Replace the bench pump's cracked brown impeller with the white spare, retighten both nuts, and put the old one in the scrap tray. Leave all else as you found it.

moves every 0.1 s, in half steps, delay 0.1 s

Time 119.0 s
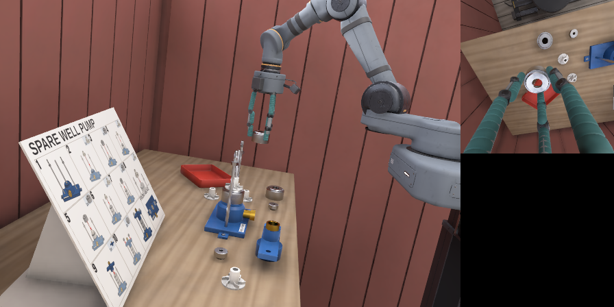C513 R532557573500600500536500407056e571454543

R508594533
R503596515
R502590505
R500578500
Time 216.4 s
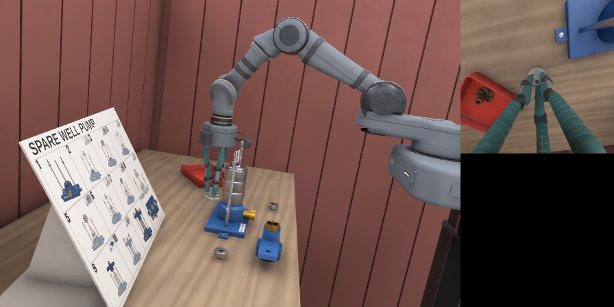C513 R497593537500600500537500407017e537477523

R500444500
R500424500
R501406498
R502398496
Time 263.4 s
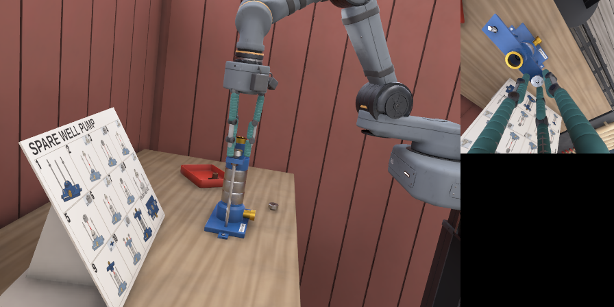C513 R508549478500600500600500501030e560449488

R500500500500536500500
R500500500500580500500
R500500500500598500500
R500500500500602500500
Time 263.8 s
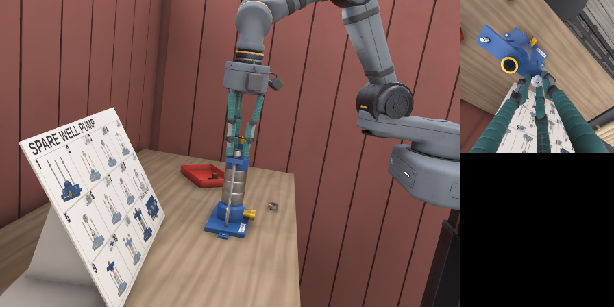C513 R508549477500600500589500455028e560449487

R500500500500602500500
R500500500500602500500
R500500500500602500500
R500500500500600500500
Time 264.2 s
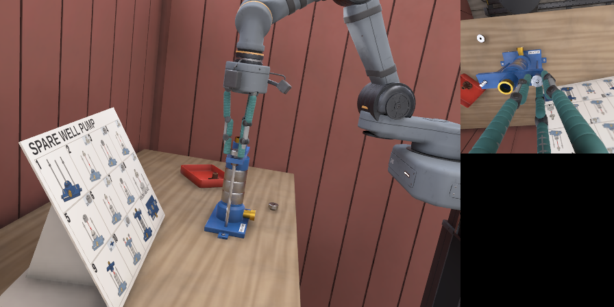C513 R508549477500600500532500405028e561448485

R500500500500602500500
R500500500500602500500
R500500500500600500500
R500500500500602500500
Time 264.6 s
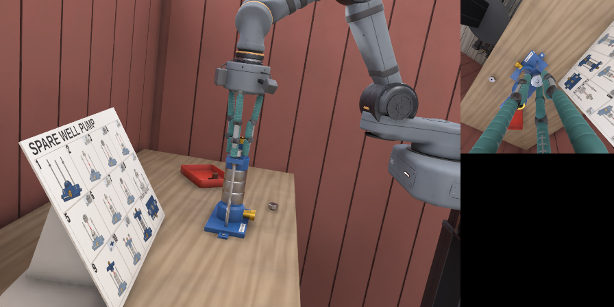C513 R508549477500600500456500410028e561448483

R500500500500600500500
R500500500500600500500
R500500500501600498500
R500500500501602498500
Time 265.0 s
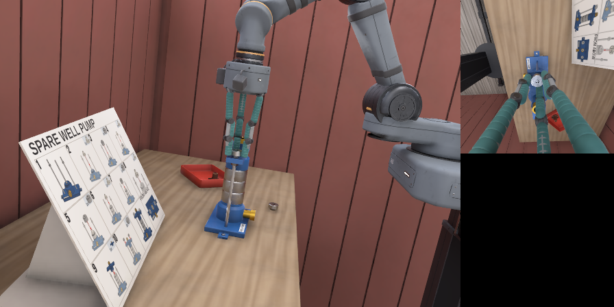C513 R508549477500600500406500465028e561448480

R500500500500602500500
R500500500500602500500
R500500500500600500500
R500500500500598500500
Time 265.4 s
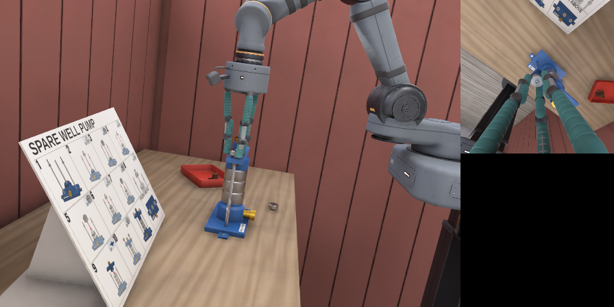C513 R508549477500600500409500541028e561448478

R500500500500586500500
R500500500501570498500
R500500500501556498500
R500500500500544500500
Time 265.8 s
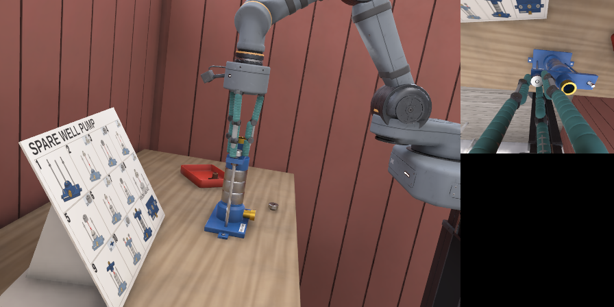C513 R508549477500600500444500583028e562449476

R500500500500534500500
R500500500500526500500
R500500500500516500500
hold
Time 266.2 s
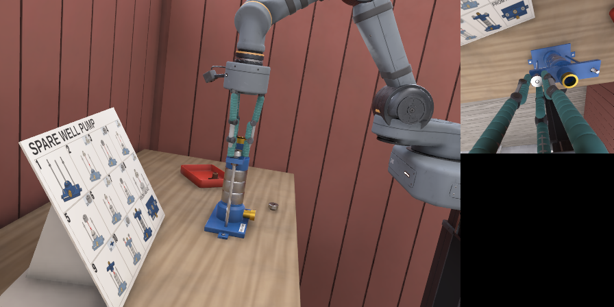C513 R508549477500600500461500592028e562449475

hold
R500500500500502500514
hold
hold
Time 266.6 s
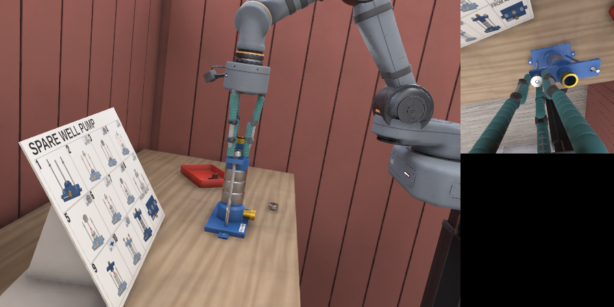C513 R508549478500600500461500592034e562449475

hold
hold
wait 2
R500482500
R500464500500498500500
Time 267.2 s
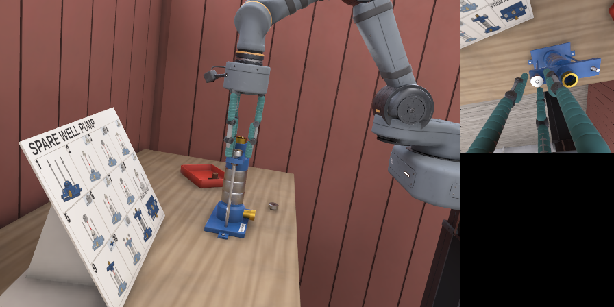C513 R509548477500600500461500592042e562449475

R503454504500488500500
R504454509501476498506
R511460517501468498500
R518468527500466500500
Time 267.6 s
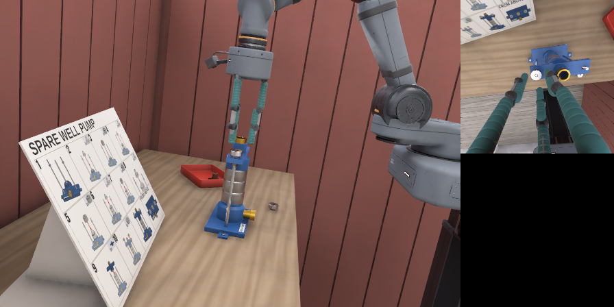C513 R509538479500600501450499587043e566446477

R527480539498466499500
R535490547498464499500
R538496553500464500500
R539500556501464498500
